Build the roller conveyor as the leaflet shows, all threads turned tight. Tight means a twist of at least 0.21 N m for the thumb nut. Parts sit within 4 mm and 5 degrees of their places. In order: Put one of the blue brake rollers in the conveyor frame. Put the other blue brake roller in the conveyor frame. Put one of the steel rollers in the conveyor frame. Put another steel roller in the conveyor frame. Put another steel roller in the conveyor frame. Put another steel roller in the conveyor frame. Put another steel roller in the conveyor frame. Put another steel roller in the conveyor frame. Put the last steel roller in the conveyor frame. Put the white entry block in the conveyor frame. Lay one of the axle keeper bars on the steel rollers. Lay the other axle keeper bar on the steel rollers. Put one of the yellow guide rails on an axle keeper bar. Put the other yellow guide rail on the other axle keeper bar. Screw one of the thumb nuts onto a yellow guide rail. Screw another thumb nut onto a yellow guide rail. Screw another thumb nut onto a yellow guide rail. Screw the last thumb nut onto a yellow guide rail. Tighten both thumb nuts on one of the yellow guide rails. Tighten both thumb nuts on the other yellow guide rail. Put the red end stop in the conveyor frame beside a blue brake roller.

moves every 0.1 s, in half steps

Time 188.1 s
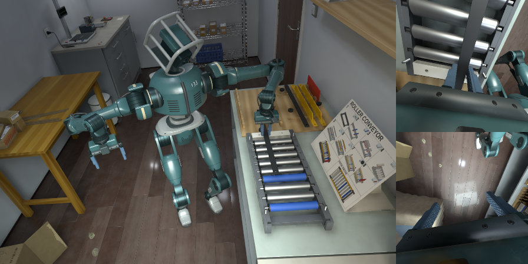C537 R385695467501600499593500537110e334670514 L565717520501600499400501502023e591662591

L446498379e502488360
L449498379496500501500e489486369
L449498379
L453500386497498500500
L457502399
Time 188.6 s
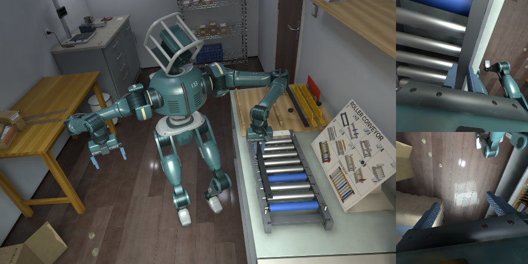C537 R385694467500600499593500537110e334671514 L550718486500600498400500501023e587659556

L467506422
L480510448
L492510470
hold
L500500497
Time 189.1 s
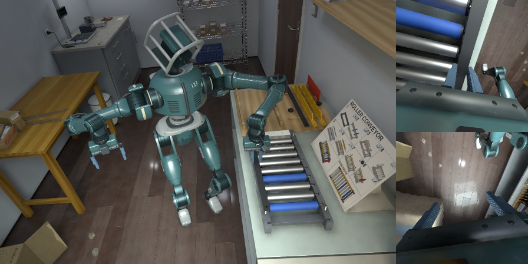C537 R385695467501600499593500537110e334671514 L545720476500600497400500501023e582660543

hold
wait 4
L500506500499500499500
L499514499
L499512501499500499500
L499504501
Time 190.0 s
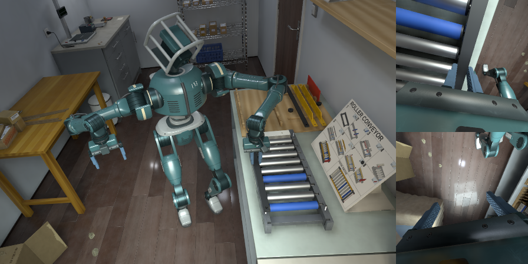C537 R385695467501600499593500537110e334671514 L545721476501600496400501501023e582661543

hold
hold
hold
L500516500
L500532500
L500536500
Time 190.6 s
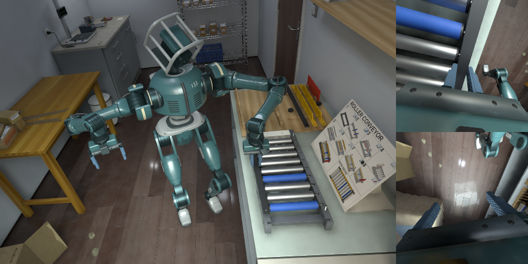C537 R385695467501600499593500537110e334671514 L545726476501600496400501501023e582663543

L500526500
L500514500
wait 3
L500502500
hold
hold
L500502500500500500511
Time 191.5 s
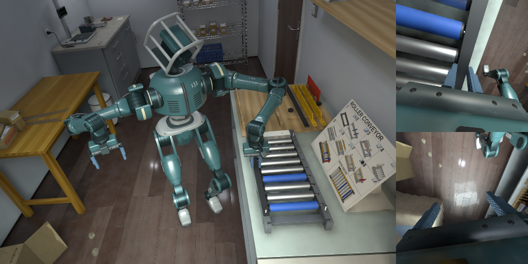C537 R385695467501600499593500537110e334671514 L545728476501600496400501501023e582664543

hold
hold
hold
L501486501
L503462503
